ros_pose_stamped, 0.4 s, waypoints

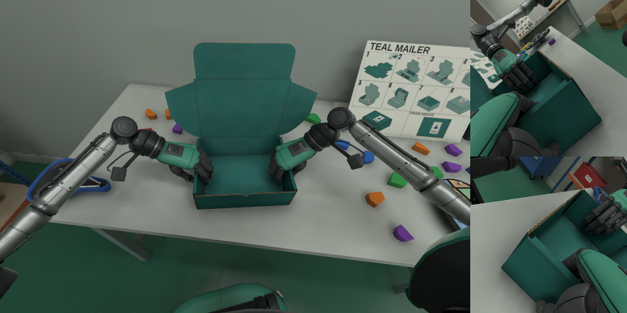R 404 -239 22, 1 0 -100, -3 100 0, 4, tips 16 37 124, 22 58 125, 4 55 124, -12 53 121, -27 56 109. L 442 6 33, -8 -25 -96, 28 92 -26, 13, tips 16 -39 122, 21 -67 125, 4 -66 124, -12 -65 121, -27 -66 109. Base. Head -13 44. Camera 133 -18 509, 61 -16 -78, -22 -97 3
right_pose: {position: {x: 0.4044, y: -0.2391, z: 0.0219}, orientation: {x: -0.016, y: 1.000, z: 0.002, w: 0.007}}
right_gripper: {position: 0.0041}
right_thumb: {thumb_x: 0.0163, thumb_y: 0.0375, thumb_z: 0.1241}
right_index: {index_x: 0.0219, index_y: 0.0580, index_z: 0.1254}
right_middle: {middle_x: 0.0041, middle_y: 0.0552, middle_z: 0.1242}
right_ring: {ring_x: -0.0120, ring_y: 0.0528, ring_z: 0.1211}
right_little: {little_x: -0.0271, little_y: 0.0558, little_z: 0.1087}
left_pose: {position: {x: 0.4417, y: 0.0060, z: 0.0333}, orientation: {x: -0.144, y: -0.981, z: 0.131, w: 0.022}}
left_gripper: {position: 0.0127}
left_thumb: {thumb_x: 0.0157, thumb_y: -0.0392, thumb_z: 0.1219}
left_index: {index_x: 0.0213, index_y: -0.0674, index_z: 0.1251}
left_middle: {middle_x: 0.0040, middle_y: -0.0662, middle_z: 0.1240}
left_ring: {ring_x: -0.0120, ring_y: -0.0650, ring_z: 0.1210}
left_little: {little_x: -0.0272, little_y: -0.0664, little_z: 0.1092}
base: {forward: 0.0000, left: 0.0000, turn_left: 0.000}
head: {pan: -0.225, tilt: 0.767}

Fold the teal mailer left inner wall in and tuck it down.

right_pose: {position: {x: 0.4046, y: -0.2396, z: 0.0182}, orientation: {x: -0.016, y: 1.000, z: 0.000, w: 0.008}}
right_gripper: {position: 0.0000}
right_thumb: {thumb_x: 0.0153, thumb_y: 0.0505, thumb_z: 0.1201}
right_index: {index_x: 0.0211, index_y: 0.0490, index_z: 0.1223}
right_middle: {middle_x: 0.0041, middle_y: 0.0512, middle_z: 0.1232}
right_ring: {ring_x: -0.0123, ring_y: 0.0514, ring_z: 0.1203}
right_little: {little_x: -0.0272, little_y: 0.0554, little_z: 0.1087}
left_pose: {position: {x: 0.4418, y: 0.0044, z: 0.0333}, orientation: {x: -0.145, y: -0.981, z: 0.130, w: 0.022}}
left_gripper: {position: 0.0123}
left_thumb: {thumb_x: 0.0155, thumb_y: -0.0383, thumb_z: 0.1219}
left_index: {index_x: 0.0207, index_y: -0.0689, index_z: 0.1250}
left_middle: {middle_x: 0.0039, middle_y: -0.0677, middle_z: 0.1241}
left_ring: {ring_x: -0.0120, ring_y: -0.0656, ring_z: 0.1211}
left_little: {little_x: -0.0272, little_y: -0.0673, little_z: 0.1092}
base: {forward: 0.0000, left: 0.0002, turn_left: 0.000}
head: {pan: -0.222, tilt: 0.767}
